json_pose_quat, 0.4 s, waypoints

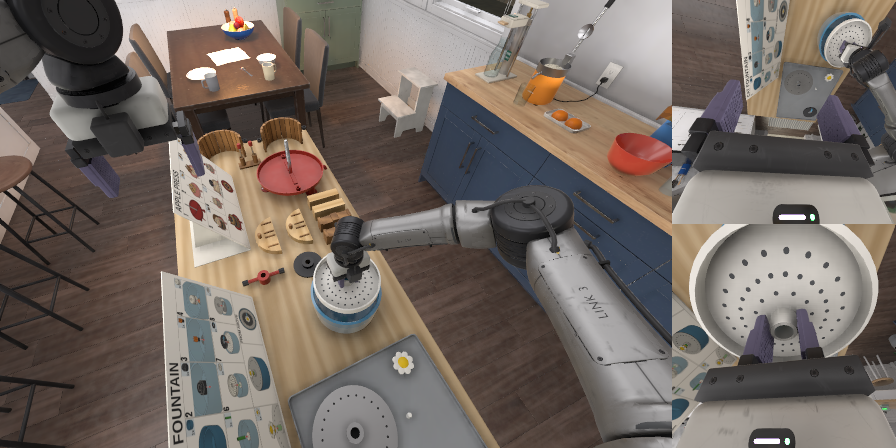R 562 -199 1029, 0 0 -100, 0 -100 0, 31. L 588 78 1459, 0 0 -100, 0 -100 0, 94. Base. Camera 231 -29 1700, 59 -24 -77, -38 -92 0
{"right": {"position": [0.562, -0.199, 1.029], "rotation": [0.000, -1.000, 0.002, -0.002], "gripper": 0.031}, "left": {"position": [0.588, 0.078, 1.459], "rotation": [0.000, -1.000, -0.001, 0.000], "gripper": 0.094}, "base": [0.000, 0.000, 0.000]}

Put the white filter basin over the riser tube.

{"right": {"position": [0.562, -0.199, 0.990], "rotation": [-0.002, -1.000, 0.002, -0.002], "gripper": 0.019}, "left": {"position": [0.588, 0.078, 1.458]}, "base": [-0.001, 0.000, 0.000]}
